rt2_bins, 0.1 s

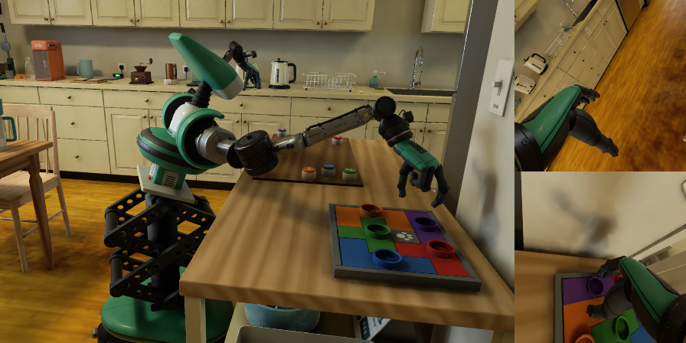R 496 -750 945, -1 -3 -100, 45 -89 3, 63, tips 15 7 124, 24 85 126, 6 86 125, -10 40 63, -21 39 57. L 510 510 1058, 0 0 -100, -87 -49 0, 96, tips 15 12 123, 21 -106 124, 4 -106 125, -12 -107 122, -28 -104 102. Base. Camera -160 -1423 1284, 33 89 -32, 94 -34 2

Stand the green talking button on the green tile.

0 130 147 128 128 128 139 87 128 128 128 128 128 128 128 128 128 128 128 129 128 128 129 128 128 128 128 128 128 0 128 128 128 128 128 128 128 128 128 128 128 128 128 128 128 128 128 128
